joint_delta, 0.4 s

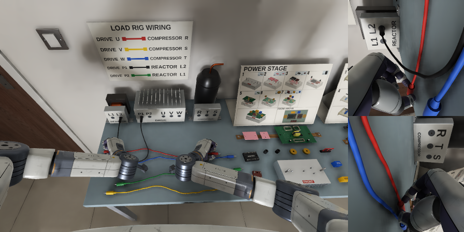R joints 26 21 -76 92 -27 -105 51, 451 -179 13, 5 -76 -64, 100 -1 9, 4, tips 15 33 123, 16 61 125, 6 43 73, -10 40 65, -22 39 59. L joints 50 39 -108 99 -4 -99 74, 461 304 13, 7 77 -64, -100 2 -9, 6, tips 14 -32 125, 15 -63 125, 6 -43 74, -10 -40 66, -22 -39 59. Torso joints 823. Base. Head 0 52. Camera 125 0 707, 61 0 -79, 0 -100 0

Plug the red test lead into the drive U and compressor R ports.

R499498500493500504502496t500504500i500496501m500500500r500500500l500500501 L507495488494507504509494t501493500i500505500m500500500r500500500l500499500 T499 B500500500 E500500
